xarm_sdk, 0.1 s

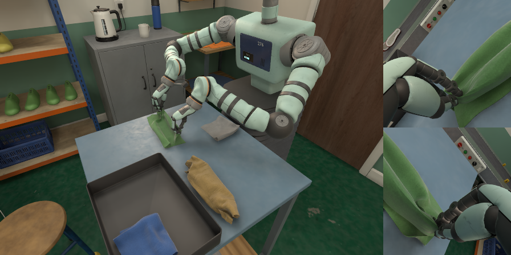R 541 -132 43, 5 0 -100, 100 7 5, 0, tips 11 36 105, 20 40 105, 4 39 106. L 547 66 49, 5 -1 -100, -100 7 -5, 0, tips 13 -40 102, 23 -44 105, 3 -44 104. Base. Camera 858 672 576, -41 -68 -60, -85 52 -1
right.set_servo_cartesian([541.3, -132.3, 43.4, 177.1, 0.3, 94.0])
right.set_gripper_position(0)
right.move_thumb(11.1, 36.3, 104.9)
right.move_index(19.8, 40.5, 105.0)
right.move_middle(3.9, 38.7, 105.6)
left.set_servo_cartesian([547.1, 66.2, 49.3, -177.0, -0.4, -93.9])
left.set_gripper_position(0)
left.move_thumb(12.9, -40.1, 102.1)
left.move_index(23.0, -43.8, 104.9)
left.move_middle(2.7, -43.9, 104.3)
base.move(0.0, 0.0, 0.0)

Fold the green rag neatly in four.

right.set_gripper_position(6)
right.move_thumb(13.8, 52.8, 98.7)
right.move_index(15.9, 30.0, 99.8)
right.move_middle(4.1, 33.3, 102.8)
left.set_servo_cartesian([547.0, 66.2, 49.4, -177.0, -0.4, -93.9])
left.move_thumb(15.5, -58.1, 91.8)
left.move_index(16.5, -30.4, 98.6)
left.move_middle(3.7, -37.2, 101.1)
base.move(-0.1, 0.0, 0.0)
